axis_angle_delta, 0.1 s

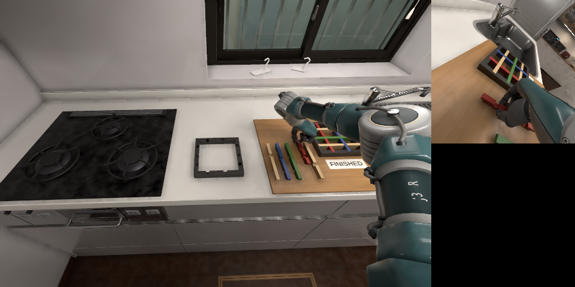R 659 -375 33, 0 -1 -100, 1 -100 1, 1, tips 15 35 124, 16 58 125, 6 44 74, -10 40 65, -21 39 59. Base. Head -2 47. Camera 134 -7 597, 68 -2 -74, -3 -100 0

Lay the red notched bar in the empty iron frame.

position: 0.0 0.0 0.0; gripper: 0.0; thumb: 0.1 0.8 -0.2; index: 0.1 -0.6 -0.2; middle: 0.0 0.0 -0.2; ring: 0.0 0.0 -0.2; little: 0.1 0.0 -0.2
head: 0.2 0.0
